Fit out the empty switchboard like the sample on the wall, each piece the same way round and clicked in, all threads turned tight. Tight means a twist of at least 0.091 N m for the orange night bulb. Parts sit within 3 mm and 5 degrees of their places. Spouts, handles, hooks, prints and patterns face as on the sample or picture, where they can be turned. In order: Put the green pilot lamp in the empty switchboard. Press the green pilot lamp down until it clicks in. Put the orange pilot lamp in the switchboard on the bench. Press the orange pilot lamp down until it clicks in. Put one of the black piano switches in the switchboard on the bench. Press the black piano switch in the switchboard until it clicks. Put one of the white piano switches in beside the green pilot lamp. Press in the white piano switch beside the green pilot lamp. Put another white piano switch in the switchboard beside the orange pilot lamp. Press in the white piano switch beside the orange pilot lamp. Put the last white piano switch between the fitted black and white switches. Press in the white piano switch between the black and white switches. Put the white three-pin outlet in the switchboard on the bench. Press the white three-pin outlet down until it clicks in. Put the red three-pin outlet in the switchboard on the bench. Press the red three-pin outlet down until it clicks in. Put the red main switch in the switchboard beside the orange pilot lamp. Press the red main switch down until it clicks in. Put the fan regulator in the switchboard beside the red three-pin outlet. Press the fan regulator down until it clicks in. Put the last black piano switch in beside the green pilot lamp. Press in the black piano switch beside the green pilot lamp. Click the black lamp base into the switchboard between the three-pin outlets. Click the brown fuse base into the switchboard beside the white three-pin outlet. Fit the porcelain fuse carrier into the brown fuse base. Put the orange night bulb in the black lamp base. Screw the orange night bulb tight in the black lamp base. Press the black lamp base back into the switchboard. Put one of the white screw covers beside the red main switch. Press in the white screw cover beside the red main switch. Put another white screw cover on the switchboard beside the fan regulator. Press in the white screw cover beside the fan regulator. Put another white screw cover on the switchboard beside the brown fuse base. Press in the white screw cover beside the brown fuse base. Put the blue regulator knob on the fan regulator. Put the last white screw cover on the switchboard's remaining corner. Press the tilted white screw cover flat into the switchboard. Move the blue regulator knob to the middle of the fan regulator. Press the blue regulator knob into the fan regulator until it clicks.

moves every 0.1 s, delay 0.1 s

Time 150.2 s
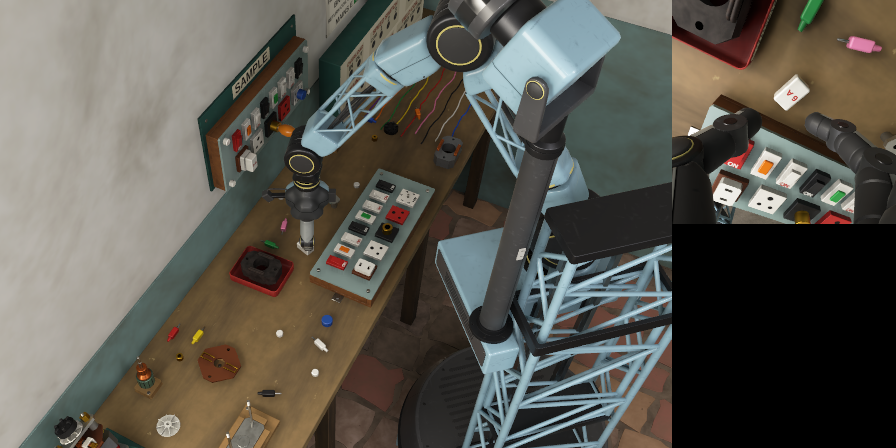C550 R486866549500600499514501599040t500467675i530625657m500530678r470624657e554707532

R496512502500510501500
hold
R500502500
hold
hold
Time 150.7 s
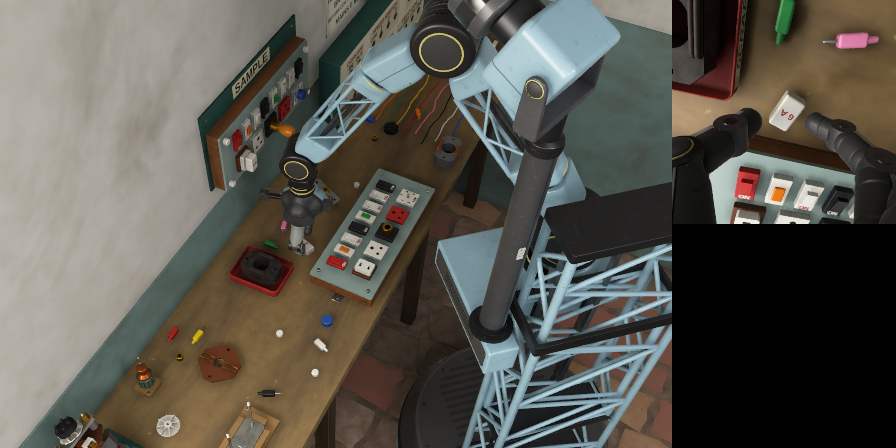C550 R485870550500600499526501596040t500467675i530625657m500530678r470624657e551708533

R501509501
R501518502
R501521502
R501517501
R501509500
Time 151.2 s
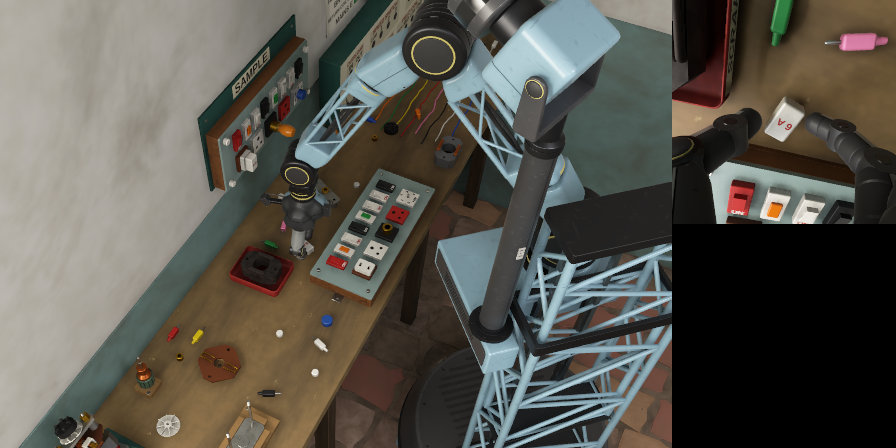C550 R485877551500600499526501597040t500467675i530625657m500530678r470624657e547712535

hold
hold
R500500500501500500500
hold
hold
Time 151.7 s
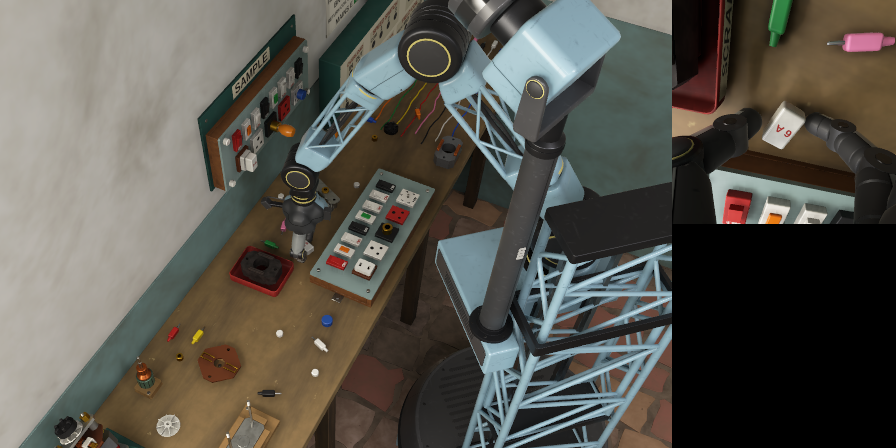C550 R485878551500600500526500597040t500467675i530625657m500530678r470624657e546713534

hold
Rt500501500m500499500
Rt500504500m500496500
hold
Rt500504500m500496500
Rt500504500m500496500
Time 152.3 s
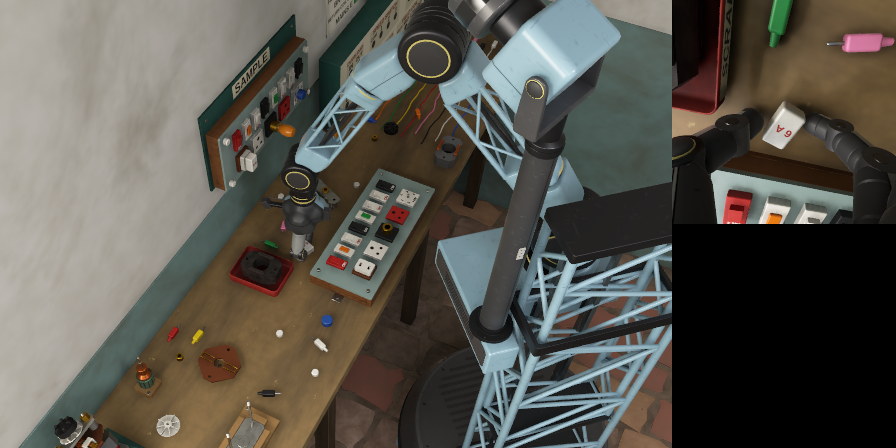C550 R485878551500600500526500597034t500470675i530625657m500527678r470624657e546713534

Rt500504500m500496500
Rt500504500m500496500
Rt500504500m500496500
Rt500499500m500499500
Rt500503499i500499501m500493498r500498502
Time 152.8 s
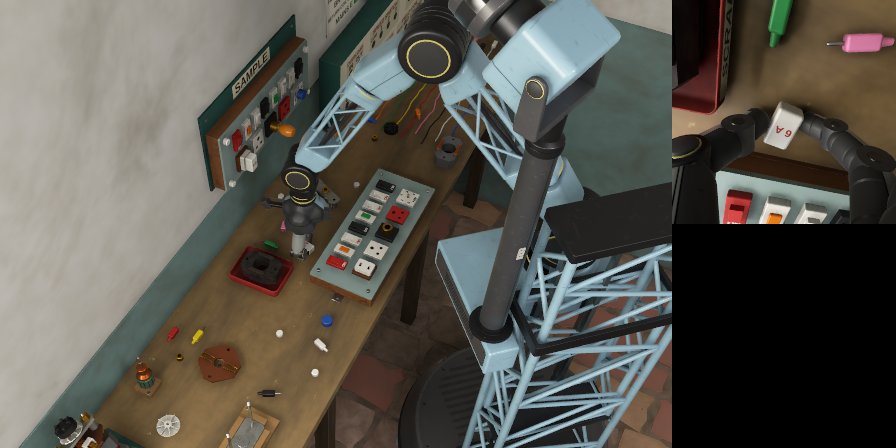C550 R485878551500600500526500597025t500474676i530625657m500523678r470624657e546713534

Rt500509497i500495504m500485494r500493506
Rt500514495i500491508m500480492r500493506
Rm500483493r500492506
Rt500513496i500492506m500482494r500492506
Ri500492506m500482493r500492506
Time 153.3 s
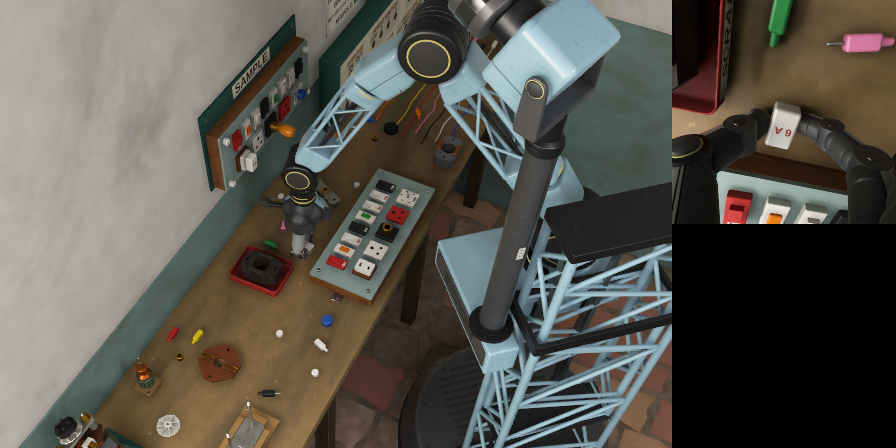C550 R485878551500600500526500597020t500476675i530618663m500519677r470617663e546713534

Ri500492506r500492505
Ri500492505m500481493r500492505
Ri500496502r500492505
R500497501500499500500r500492505
R500494501500497500500i500496502r500492504
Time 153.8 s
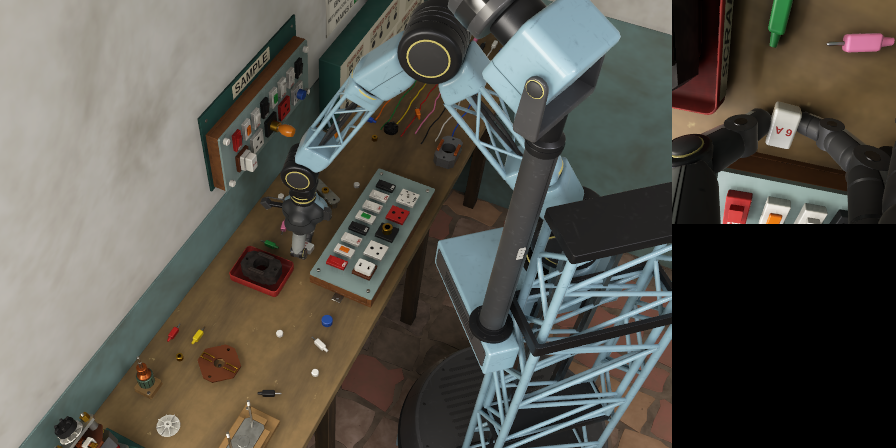C550 R485878551500600500526500597020t500477675i530606671m500519677r470604672e547712534

R501495503500490500500i500493504r500495502
R502498506500482500500
R502500509500474500500i500495502r500497501
R501501511500468500500
R501501512500465500500i500497501
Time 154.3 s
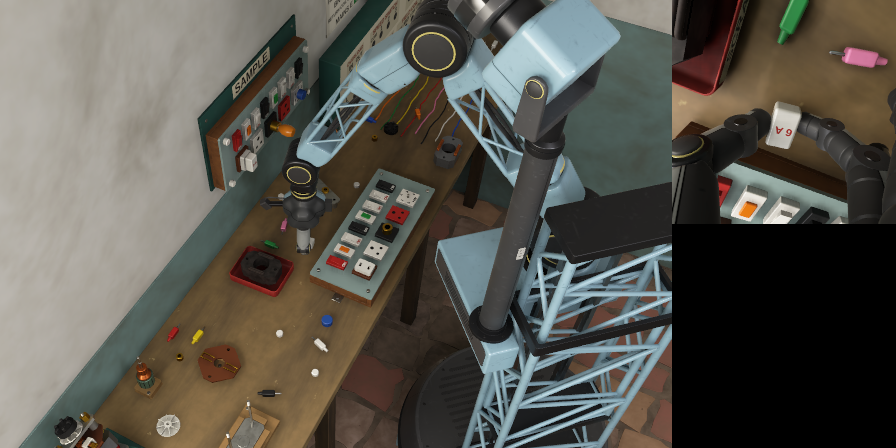C550 R486876554500600500494500600020t500477675i530598675m500519677r470596675e550712541

R502501512500465500500i500497501
R502500512500465500500
R502500511500465500500
R502501512500465500500
R502501511500465500500
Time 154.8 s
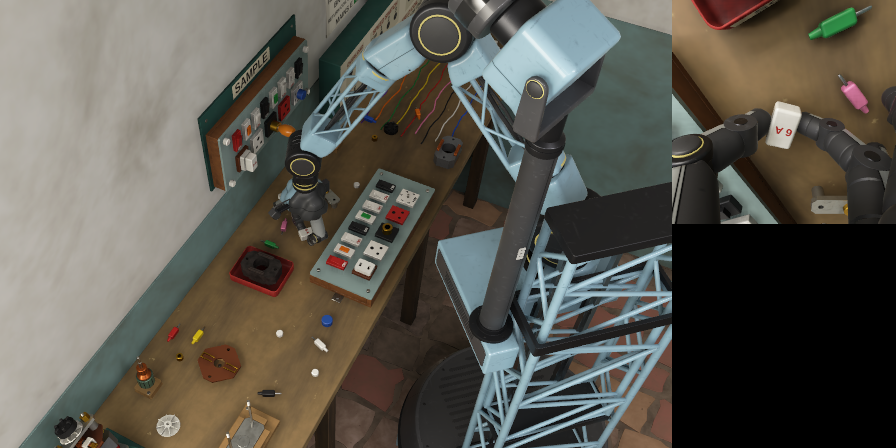C550 R486875560500600500432500574020t500477675i530595676m500519677r470595676e555714552

R502501511500467500500e511505525
R501501510500471500500e511505523
R501501507500479500500e508503515
R500501504500487500500e505501508
R500501502500494500500e503500503
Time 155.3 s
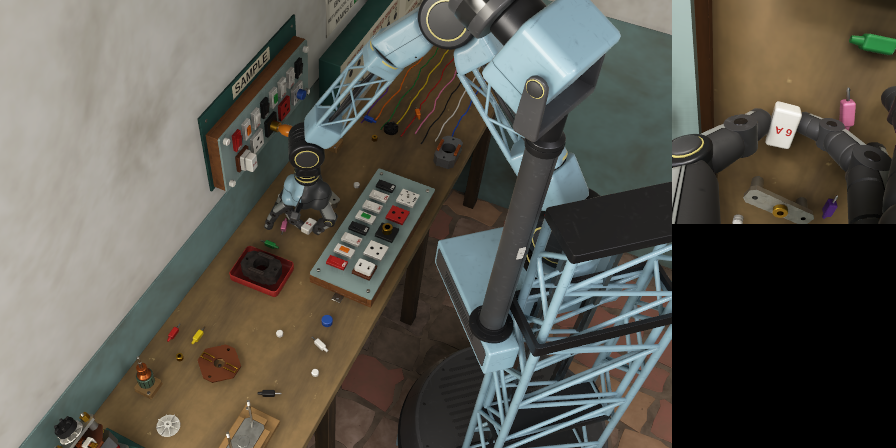C550 R487876565500600500405500530020t500477675i530595676m500519677r470595676e559716562

R501501501
hold
R500500499500500500500
R500501500
R500503500
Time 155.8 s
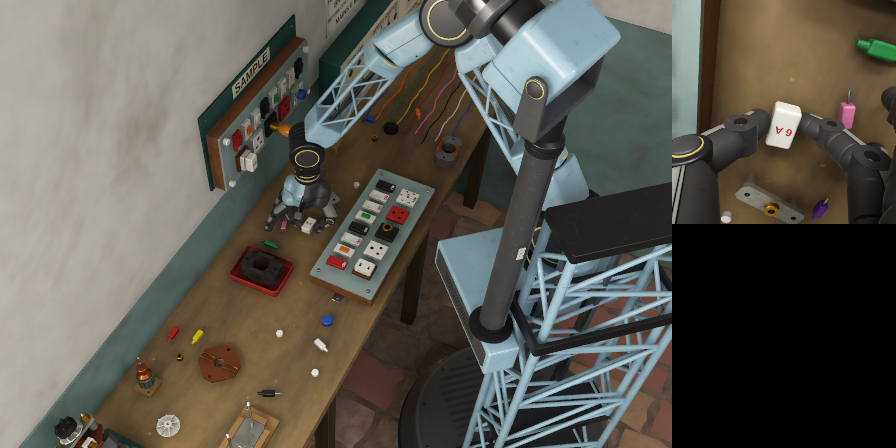C550 R487876565500600500404500527020t500477675i530595676m500519677r470595676e559716562

R501504500501500501500
R501505500
R501505500501500502500
R501505500
R500504499
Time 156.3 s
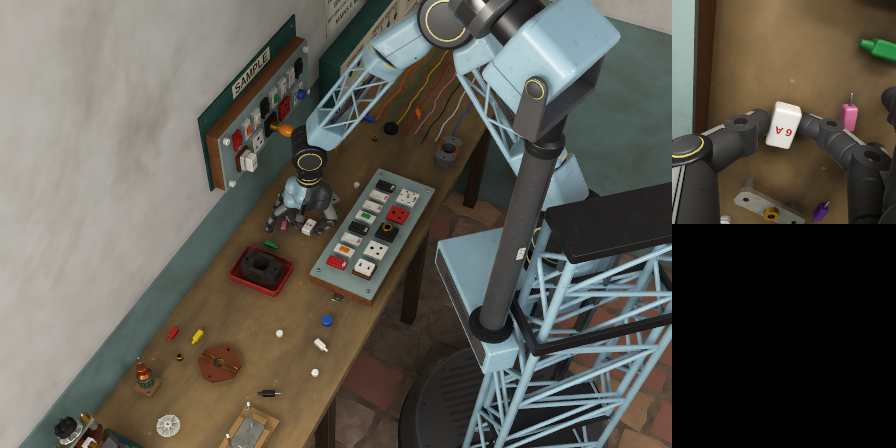C550 R487878566498600502404497526020t500477675i530595676m500519677r470595676e558716561

R500503500
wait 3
Rt500506498m500491497
Rt500501500m500499500
Rt500499500m500501500
Rt500499500
Rt500499500
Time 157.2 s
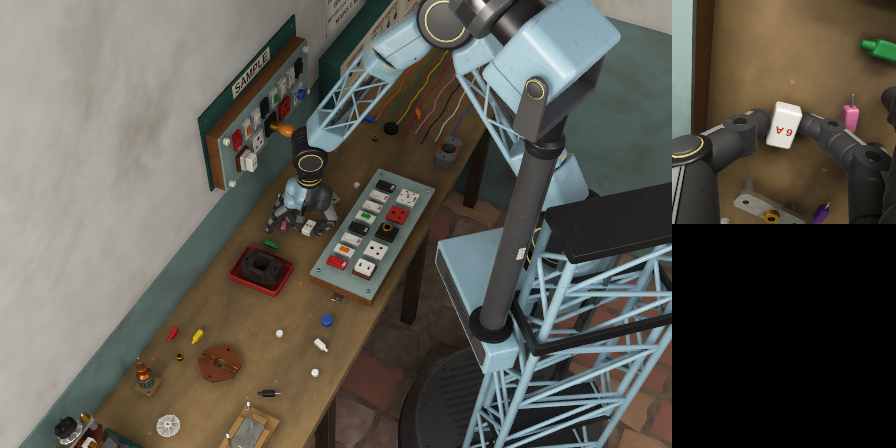C550 R487878566498600502404497527023t500475675i530595676m500522677r470595676e558717561

Rt500498500m500501500
Rt500494500i500502499m500505500r500502499
Rt500490500i500514492m500510500r500514492
Rt500488500i500517491r500517491
Rt500489501i500516490r500516490
Rt500492501i500514491r500514491
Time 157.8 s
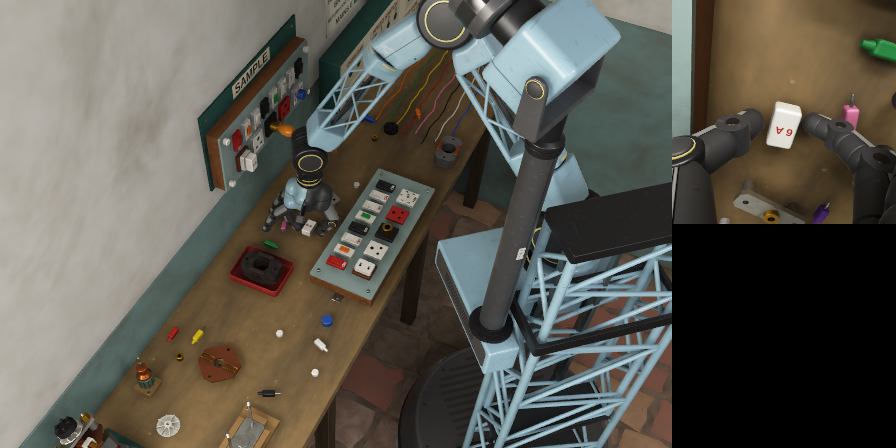C550 R487878566498600502404497527041t500466675i530609669m500530678r470609669e558717561

Rt500494501i500512491r500512491
Rt500496501i500509493r500509493
Ri500505495r500504496
R500500499t500499501r500504496
R501496499t500500501r500504496
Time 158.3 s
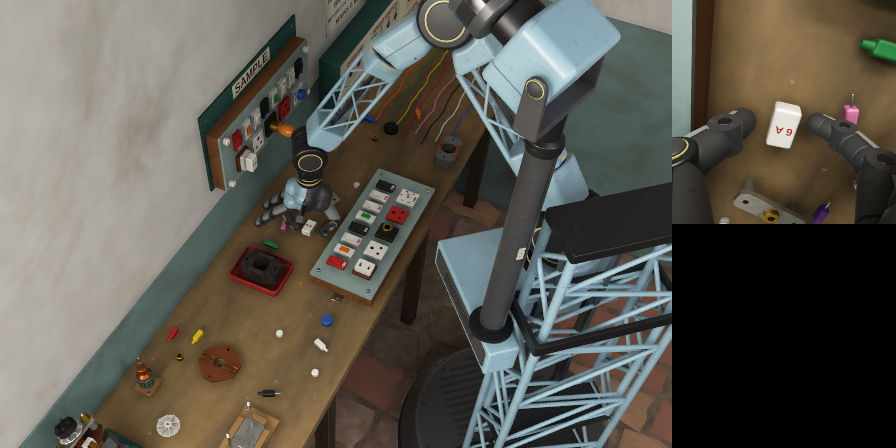C550 R487878566498600501404498527047t500461676i530623658m500532678r470621660e558717561

R500491500t500502500r500503497
R500487501t500505500i500501500
R500486501
R501486500500501500500r500503497
R500488500499506499500
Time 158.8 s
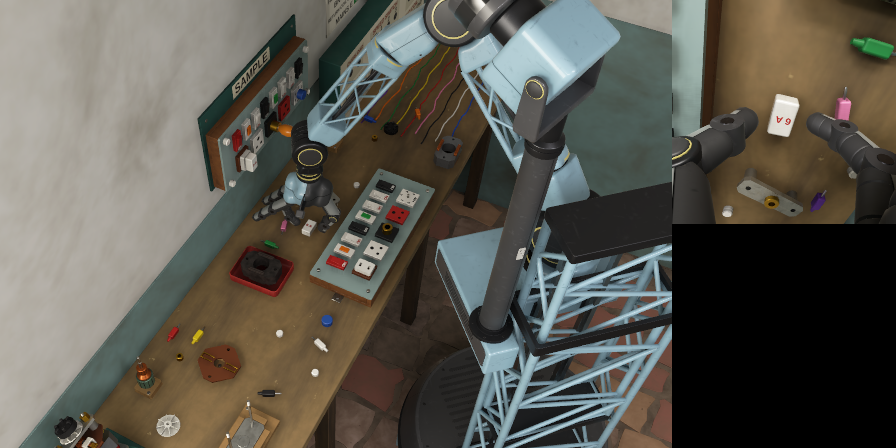C550 R487872566498600502404497527044t500465676i530625656m500532678r470620661e562713560

R500492501499513498500r500503497
R500496501499515498500t500501500r500503497
R500499501499513499500r500503497
R500500501499509500500r500503497
Rr500503497
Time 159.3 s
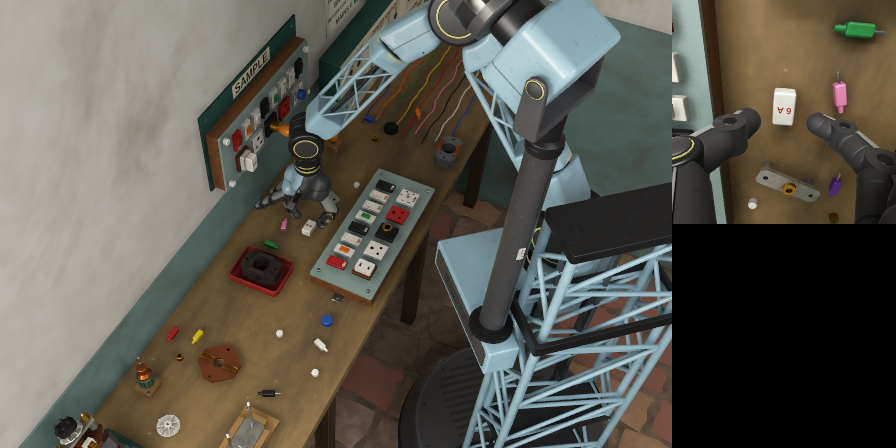C550 R488868566500600500412500547043t500466676i530625657m500532678r470617663e562712558

hold
Rr500505496
Rr500506495
R500506500500499500500t500504500m500498501r500509492
R500515500500498500500t500505500m500496501
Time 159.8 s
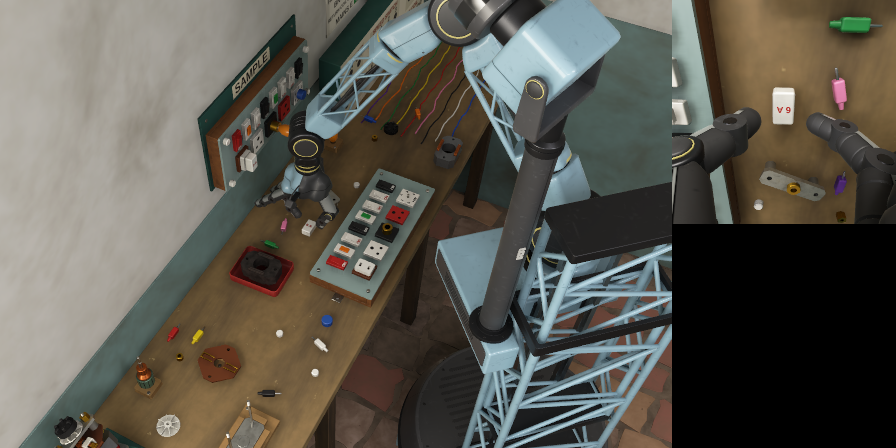C550 R487868566500600500412500548042t500466676i530625657m500532678r470618663e562712558

R499520500500498499500
R499519500t500504499m500496499r500504496
R500514500500499500500t500501500m500498500r500505496
Rm500499500
R501502500
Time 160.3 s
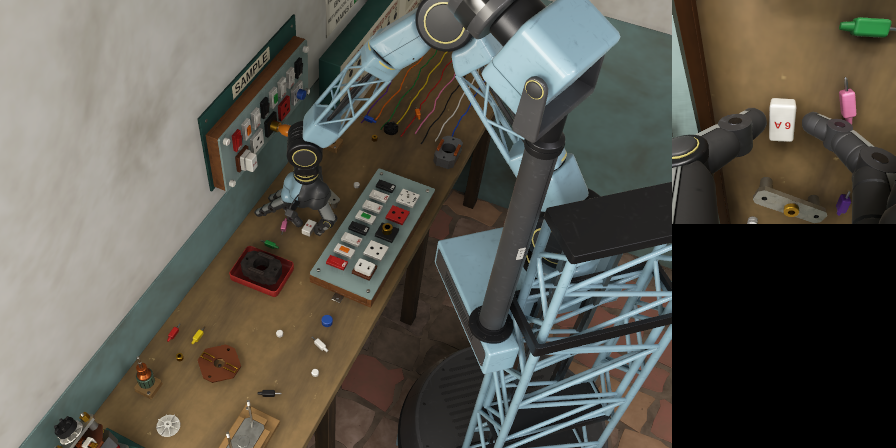C550 R487877566501600500411501546033t500471676i530625657m500527678r470621660e557716560

hold
hold
Rt500504500m500496500r500502498
Rt500508500m500493500
Rt500510500m500490500
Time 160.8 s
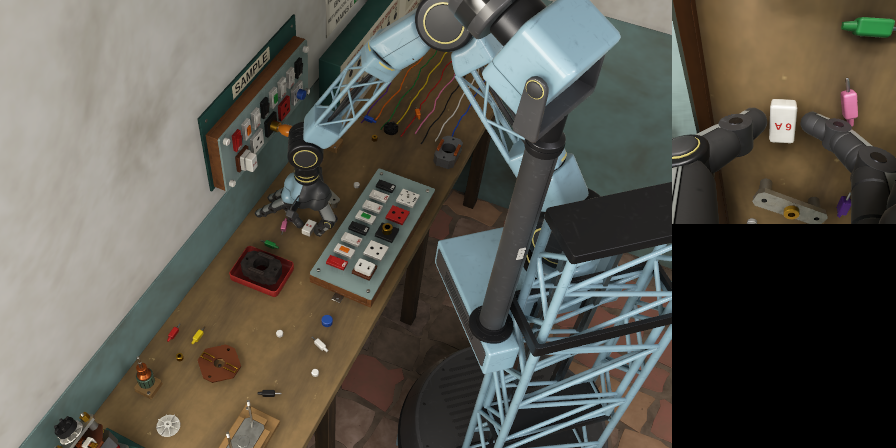C550 R487877566500600500411501546027t500474676i530625657m500524678r470622659e557716560

Rt500503499m500496499r500502498
Rt500509496i500497502m500485494r500500499
Rt500517492i500494505m500473487r500497503
Rt500523490i500493506m500466483r500494505
Ri500492506r500493505
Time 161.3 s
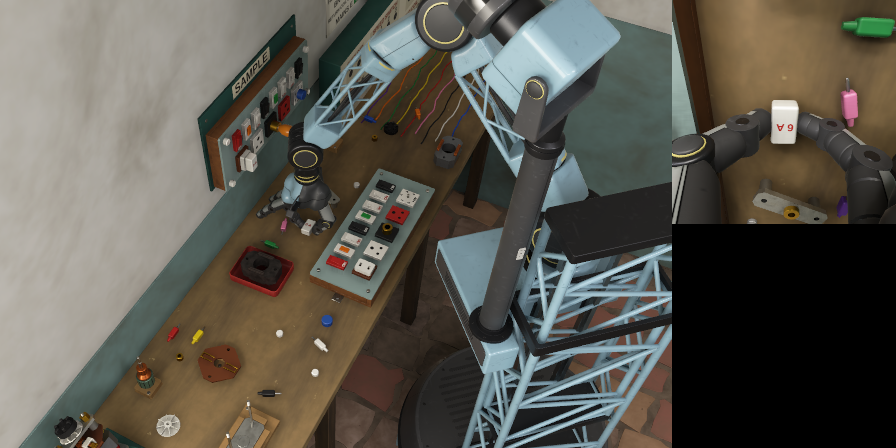C550 R487877566500600500411501546018t500478675i530620661m500519677r470618663e557716560

R501496500i500492506r500492506
R502487499500499500500i500492506r500493505
R505475495500493501500i500492505r500493505
R511464488500486501500i500492505r500496503
R518465482501478500500i500492505
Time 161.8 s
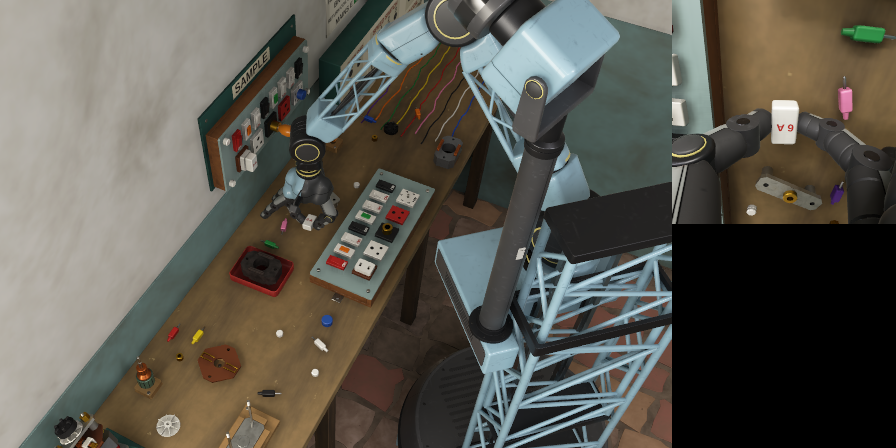C550 R490866563499600500407499536018t500479675i530607670m500519677r470608671e565710557

R523475476501470500500i500492504r500500499
R526487472500466500500
R528495472499465500500
R528500471499465500500i500495502e520492503
R527502471499464500500
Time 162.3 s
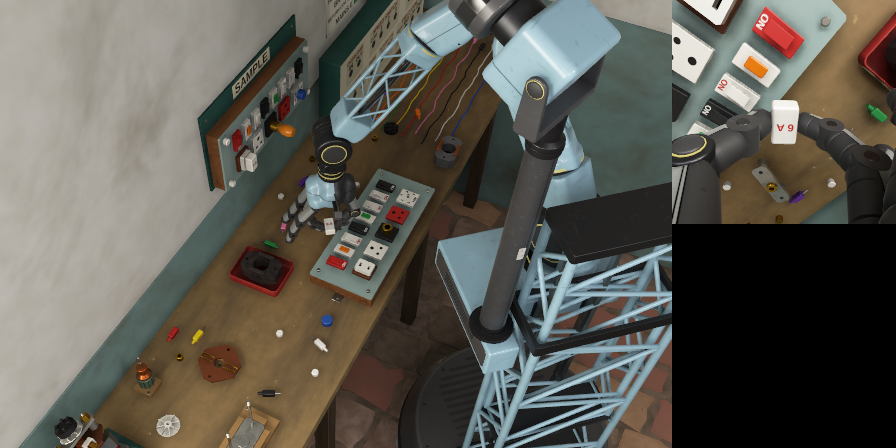C550 R503858548498600500403498474018t500479675i530598675m500519677r470602674e578701554

R528502471499464500500
R528501471499465500500
R526502472499467500500
R524504475499469500500
R520506480499474500500
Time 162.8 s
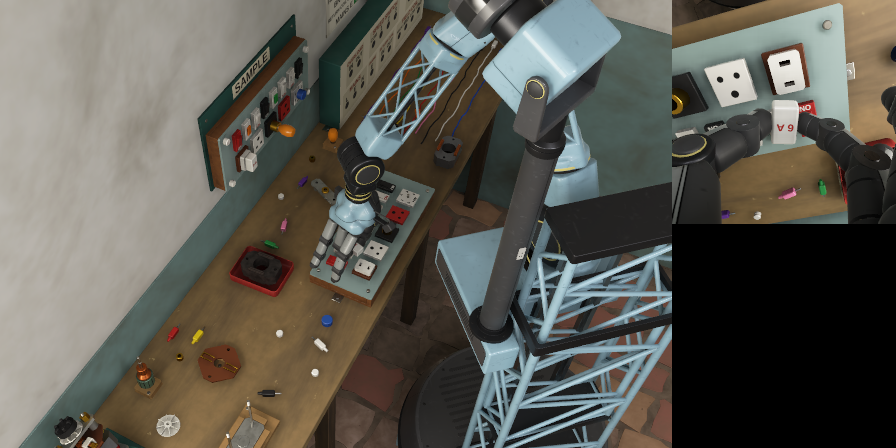C550 R517859533498600498439497421018t500479675i530595676m500519677r470602674e585698553

R513508486499483500500
R507507492499491499500
hold
hold
hold
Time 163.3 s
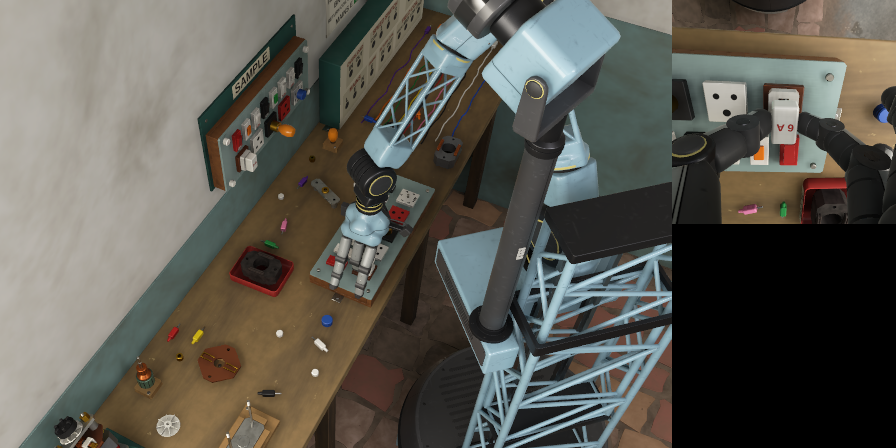C550 R521861529499600497454497411018t500479675i530595676m500519677r470602674e585699555

hold
R500504500
R501507500
R500510501
R500512500
hold
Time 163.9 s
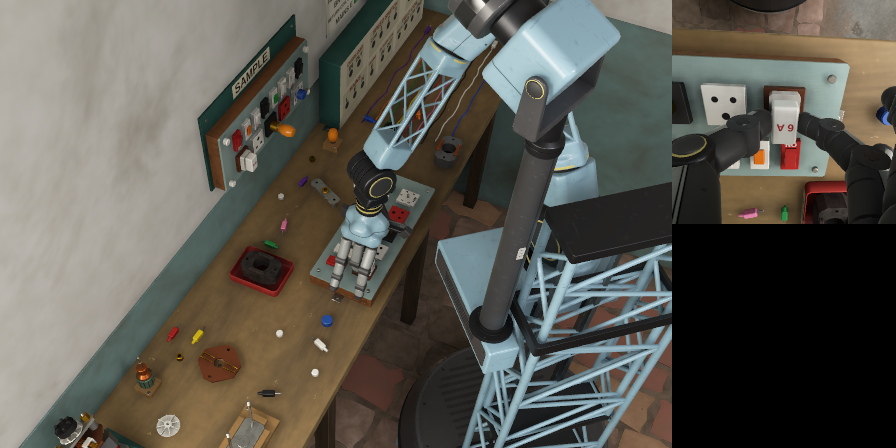C550 R521864529499600497453497412017t500479675i530595676m500520677r470602674e582700556

R501505500
hold
hold
R501509500t500531485i500501500m500453472r500507496
R500514500t500535481m500448466
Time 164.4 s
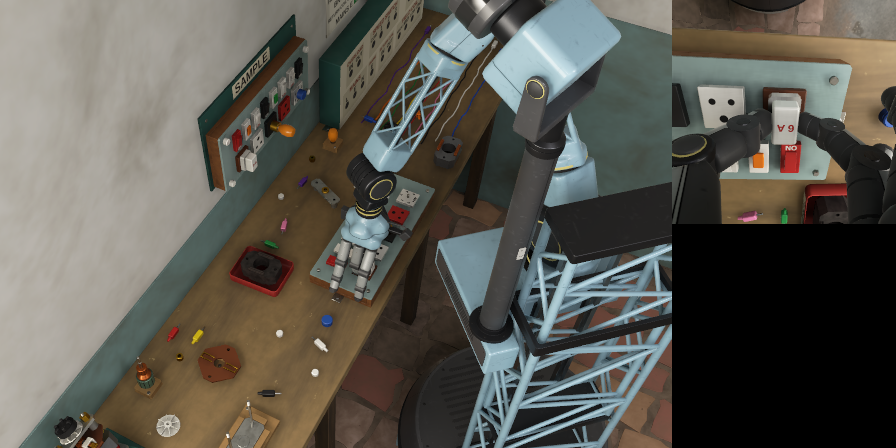C550 R521865529499600497453497412017t500479675i530595676m500519677r470602674e581701556

R500517500i500499500m500448465r500506496
R501519501r500503498
R501520501t500536481m500449468
R501518501
R500509501
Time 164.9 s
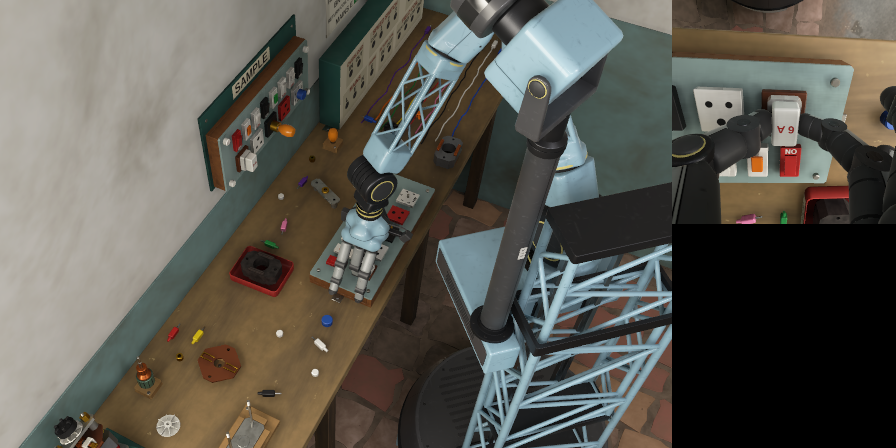C550 R521866529498600496454496412017t500480674i530594676m500520674r470605672e580701556

R500501500
R501500500
R501500500501500500500
hold
hold
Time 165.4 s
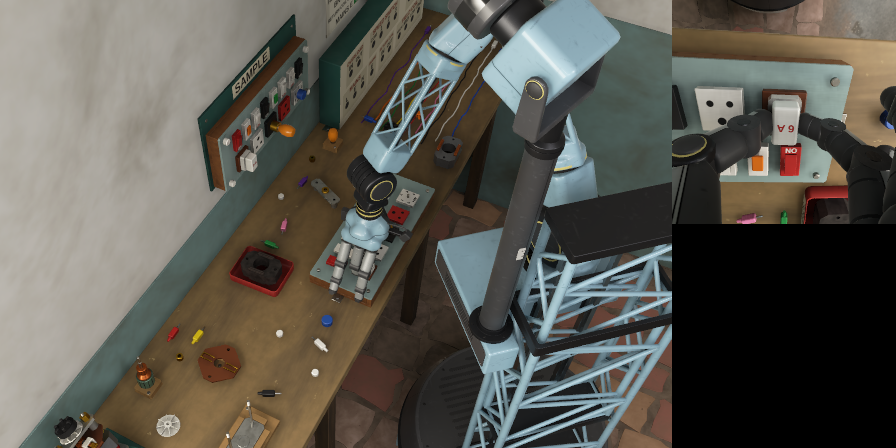C550 R521866529498600497454496412017t500480674i530594676m500520676r470605672e581701556

Rt500519492m500470487r500501499
Rt500500499m500499500r500501500
Rt500499500m500499500r500501500
Rm500500499
Rt500499500m500499499
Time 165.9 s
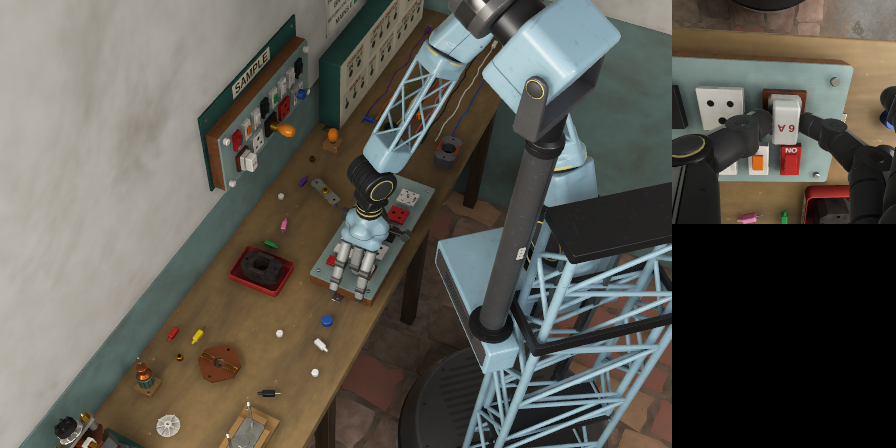C550 R521866529499600497454496412021t500478675i530594676m500522677r470606672e581701555

Rt500499500i500502499m500500499r500501499
R500494500501500500500t500498500r500502499
R499481499503500499500
R499478499
R499489499501500499500t500499500i500506497r500506496
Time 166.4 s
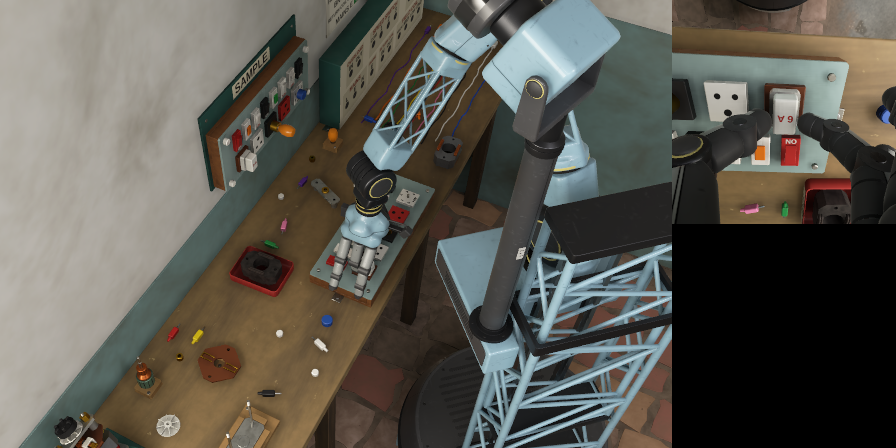C550 R521859528499600500454499411024t500476675i530596675m500523676r470605672e586697552

Rt500498500i500517491m500501501r500512492
Rt500497501i500520489m500502502r500509494
Rt500497501i500515490m500502502r500513490
Rt500502501i500514489m500500501r500513489
Rt500504500m500496500
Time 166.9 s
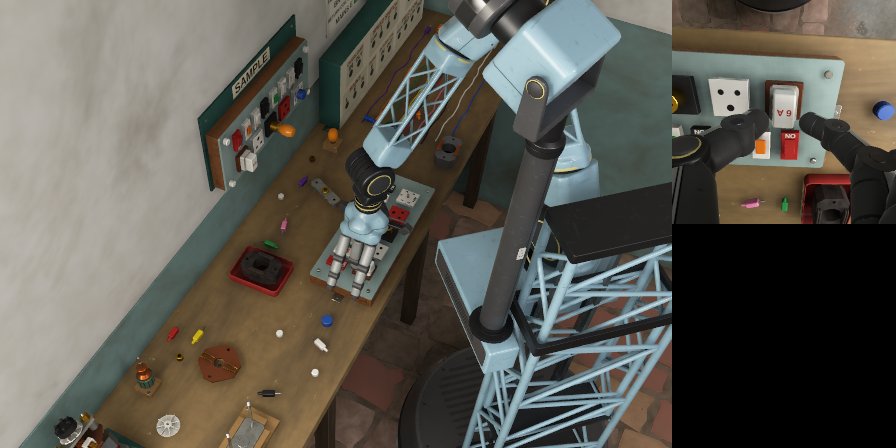C550 R521858528500600500453500411028t500474676i530618662m500525678r470619662e586697552

R500502500m500495500
Rt500505500m500495500
R500502500m500496500
R500502500t500503499m500495498
R500505500t500512495i500495504m500481492r500495504
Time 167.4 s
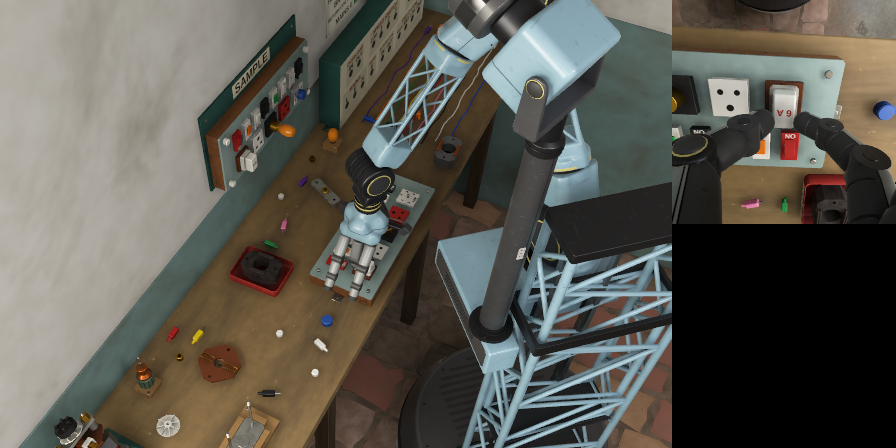C550 R521859528500600500453500411015t500480675i530624657m500518677r470624657e585697552

R500510500t500501500i500501500m500499500r500501500
R500514500t500506498i500498502m500492497r500498502
R500516500t500496502i500503498m500508504r500503498e488507506
R501517500t500500501i500499501m500502503r500499501e488508506
R501517501t500505499i500494505m500494500r500494505
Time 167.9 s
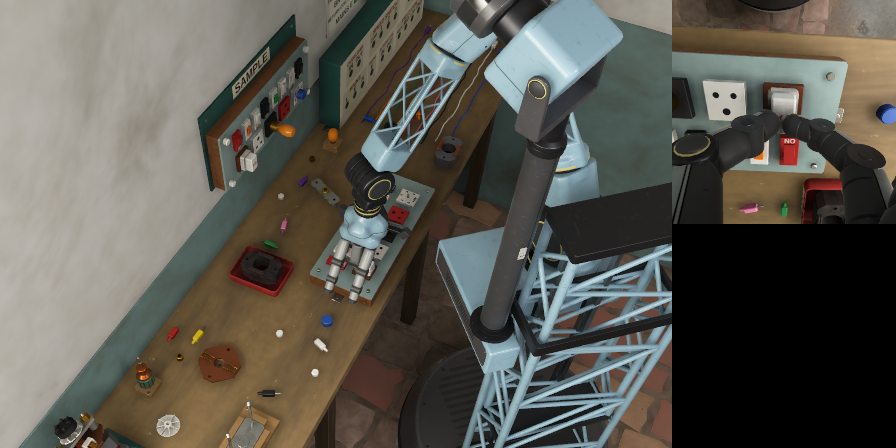C550 R520862528500600500454500411002t500484673i530624658m500509672r470624658e582699553

Rt500512496i500493506m500484495r500493506
Rt500520492i500492506m500474488r500492506
Ri500492506r500492506
R500516498t500515495i500492506m500481492r500492506
R500519498t500514495i500492505m500482493r500492505
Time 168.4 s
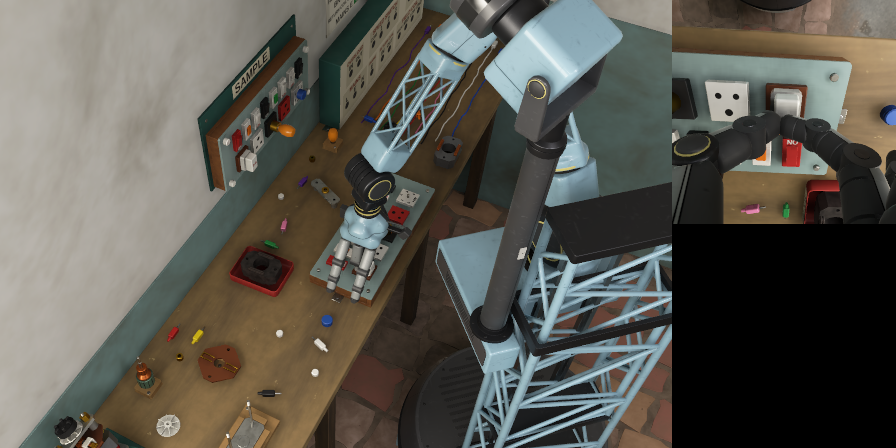C550 R521862529500600501453501412000t500487671i530612667m500504670r470612667e582699553

R500520499i500492505m500483493r500492505
Rt500513496i500493504m500484494r500492505
Ri500492504r500492504
Rt500515495m500481493r500494503
Ri500494503m500481492r500496502
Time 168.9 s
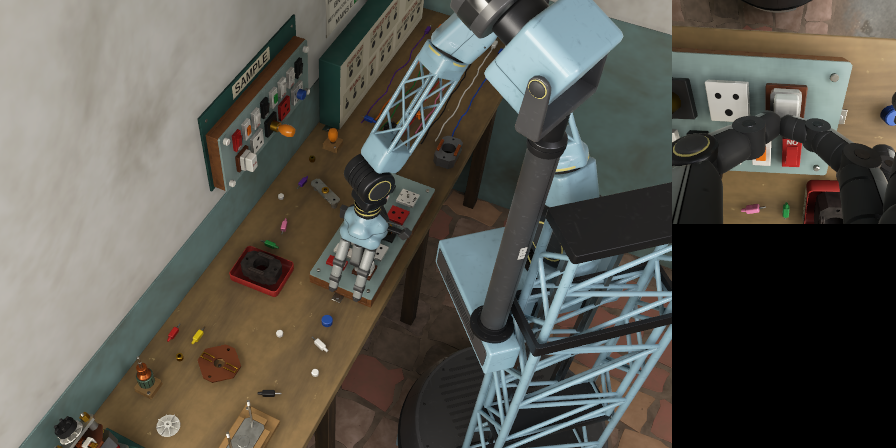C550 R521862529500600501453501411000t500486671i530600674m500504670r470600674e581699553

R500511499t500513496i500499500m500484494r500501499
R500495499t500504500i500511494m500497501r500512493
R500488498t500494503i500520488m500512506r500516490
R501491499t500491503i500522485m500517506r500516489
R500497500r500515489
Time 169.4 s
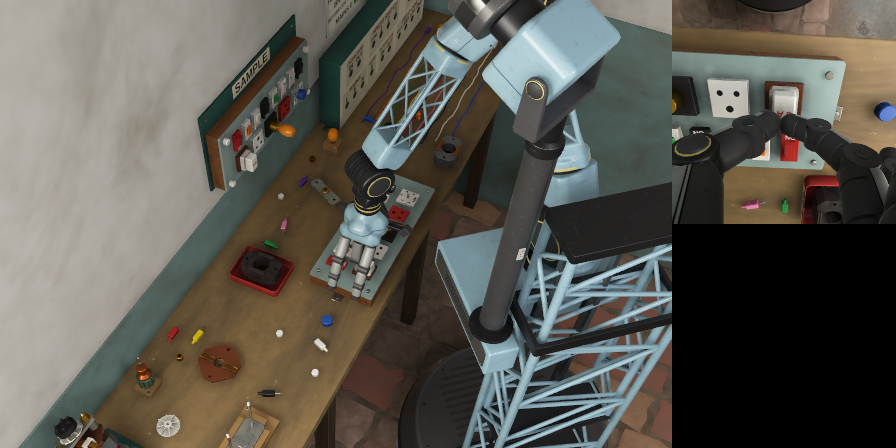C550 R521858528500600500454500411007t500483674i530616664m500513676r470613666e586698552

Rt500494502i500509493r500511491
hold
R500500500t500496501m500504501
R500497500t500493500m500507500
R500496501t500492500m500508500
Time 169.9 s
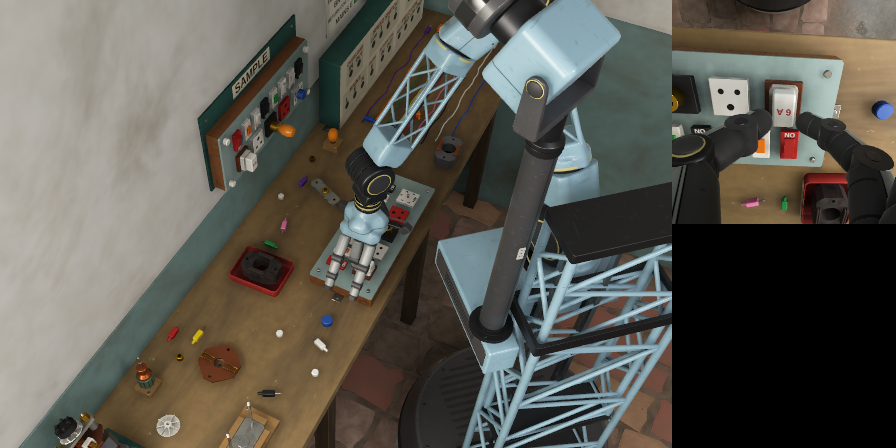C550 R521857528500600500453500412025t500475676i530624658m500523678r470624657e587697552

R501498503
R501501510500501500500
R503502520501502500500
R504502532501503501500
R505502542501503502500
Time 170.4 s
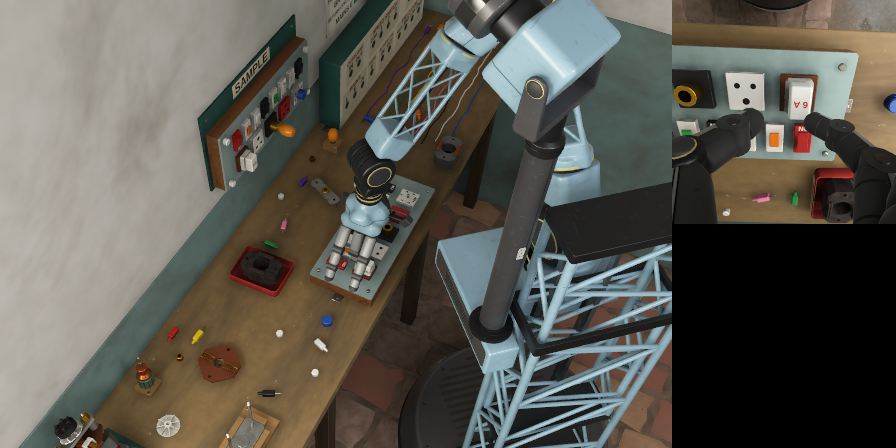C550 R522856537499600501451500413037t500469676i530623658m500529678r470624657e591696553

R505501549501503502500
R504501552501504502500
R502502553501504502500
R499502554502504502500
R496501555502504502500
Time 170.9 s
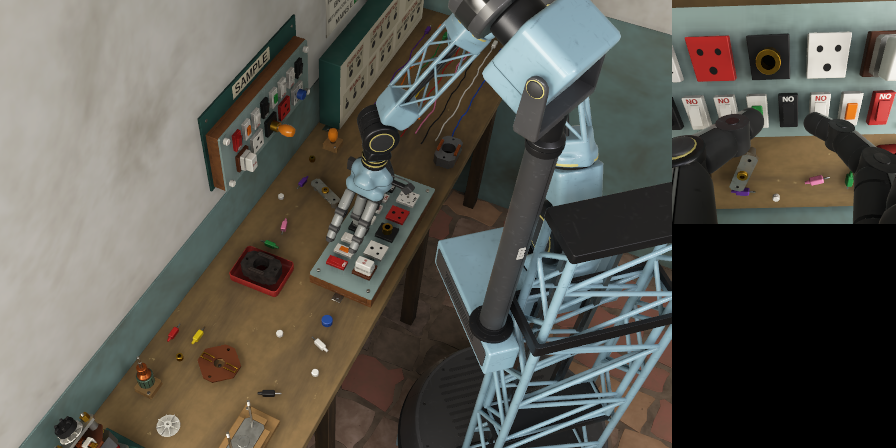C550 R524857565496600502445499416037t500469676i530623658m500529678r470624657e599699562

R493501556502504502500e510510522
R491501559502504502500e508512524
R489501560502504502500e505514524
R485501560502504502500e502516524
R482501562503504502500e499518525
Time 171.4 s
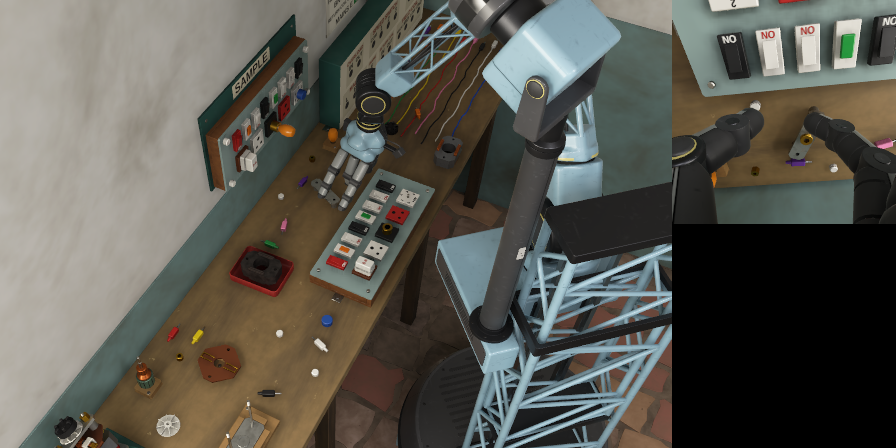C550 R519857597493600504439499421037t500469676i530623658m500529678r470624657e603707577

R480501564503504502500
R478501564502505502500
R477502562502504502500
R477504559502504502500
R480505548502503501500
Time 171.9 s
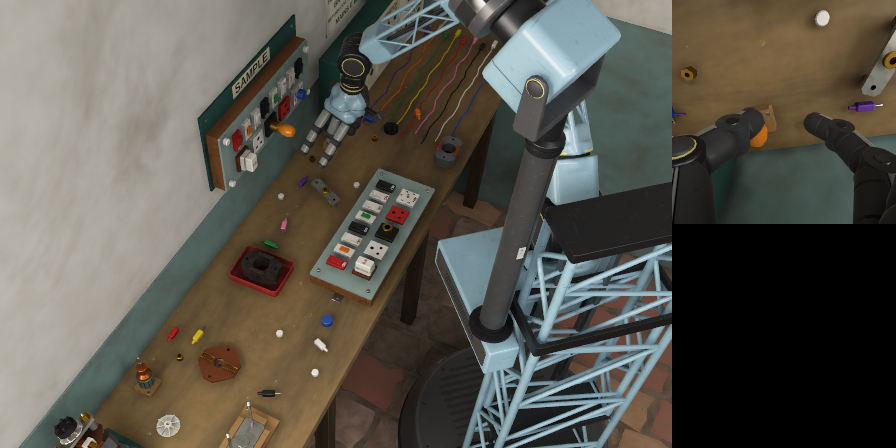C550 R508857632490599507433499426037t500469676i530623658m500529678r470624657e601720593

R486506532502502501500
R492505517
hold
R499502500
hold
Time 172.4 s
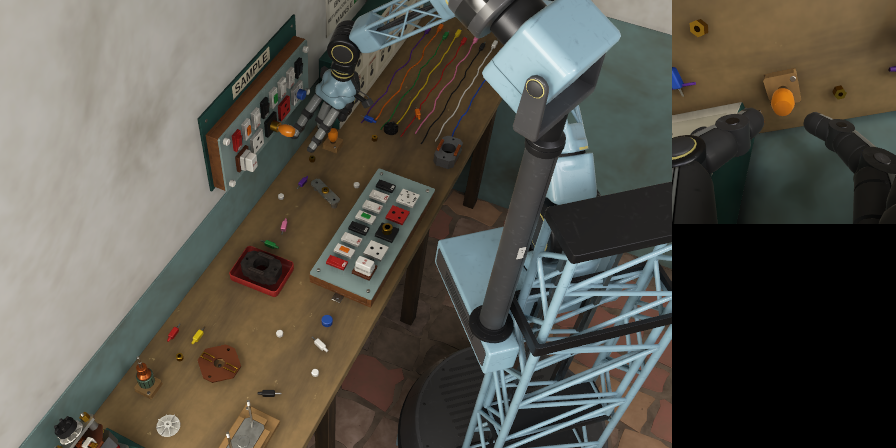C550 R504859642490599509432500427037t500469676i530623658m500529678r470624657e598725597

hold
hold
R499513501501500500500
R498525503e494512508
R497528503
R498521502
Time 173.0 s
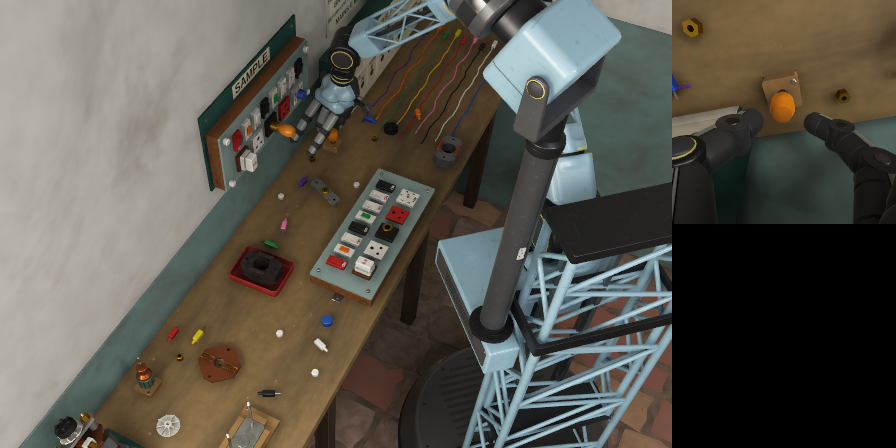C550 R504866642490599510432500427037t500469676i530623658m500529678r470624657e595730600

R499512500
hold
hold
R500500500
Rt500501500m500499500
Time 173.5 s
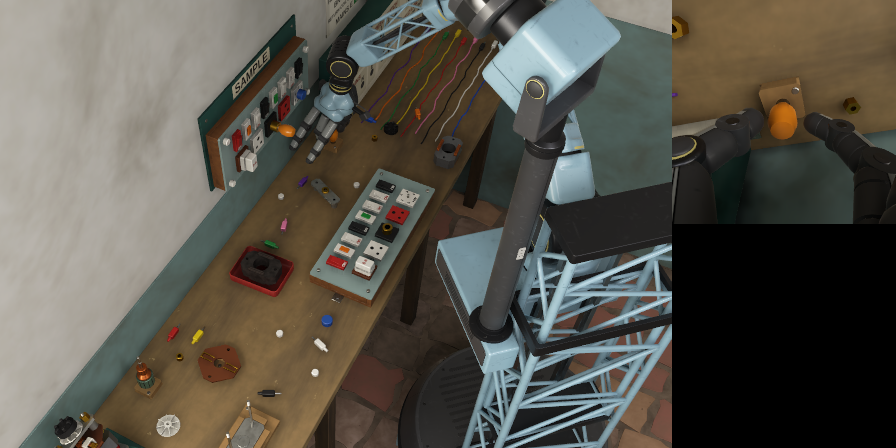C550 R503870643490599510432500427037t500469676i530623658m500529678r470624657e594731600

Rt500505500m500495500
Rt500508500m500492500
Rt500511500m500489500
Rt500502499i500501499m500497499r500500501
Rt500504498i500499501m500493497r500497503
Rt500507497i500495504m500487495r500493506
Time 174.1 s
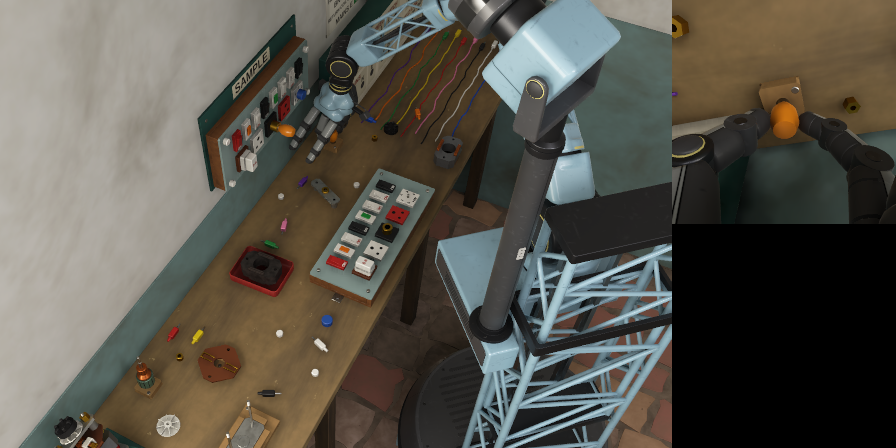C550 R503870643490599510432500427025t500475676i530623659m500523678r470625657e594731600

Rt500509497i500491507m500486495r500493506
R500500500i500492507r500492506
R500496500i500492506r500492506
R500491500i500492505r500492506
R501487500i500492505r500492505
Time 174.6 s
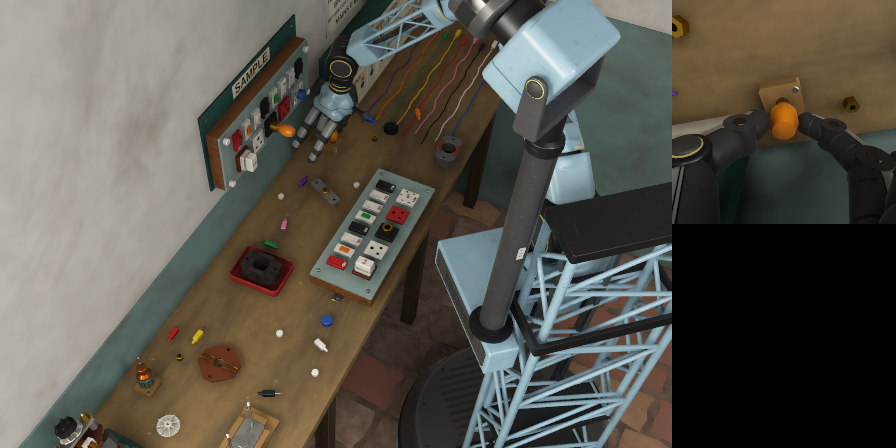C550 R503869643490599510432500427023t500476675i530612667m500522677r470613666e595730600

R501485499500499500500i500492505r500492505
R503484492500495500500i500492505r500492505
R507480483500490500500r500492505
R514474468500480500500r500493504
R520470454499470500500
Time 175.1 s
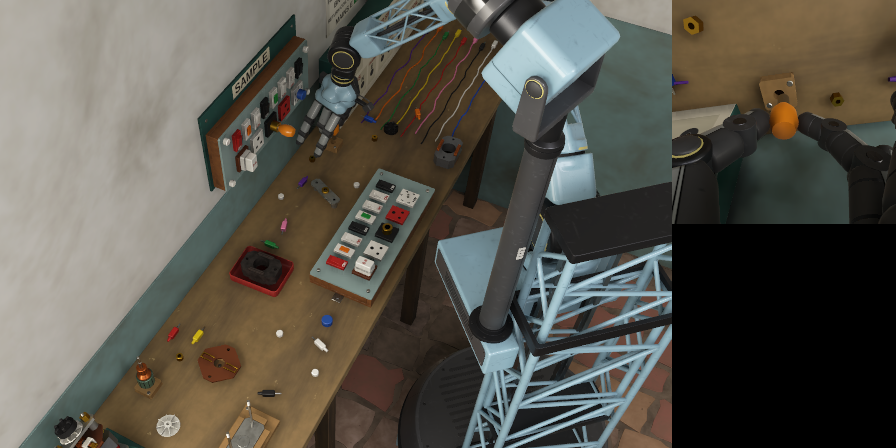C550 R505858637489599509441501419023t500476675i530601674m500522677r470601674e602722595

R524479445499465500500e541481489
R525491440499464500500e537487492
R525499438499470499500e529487489
R525501437499478499500
R525502437499488500500
